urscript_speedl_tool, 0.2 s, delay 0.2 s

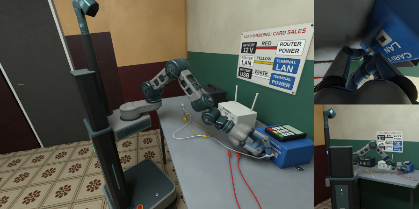R 408 444 448, 70 41 -58, 31 -91 -27, 0, tips 0 -18 158, -23 0 97, 0 1 149, 15 0 128. Base. Camera 497, -4 39 92, 99 10 0

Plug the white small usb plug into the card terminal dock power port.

speedl(in_tool([-0.011, -0.006, -0.013, 0.00, 0.00, 0.00]), a=5)
rq_move(255)
set_thumb([0.000, 0.000, 0.000])
set_index([0.000, 0.000, 0.000])
set_middle([0.000, 0.000, 0.000])
set_ring([0.000, 0.000, 0.000])
set_base([0.000, 0.000, 0.00])
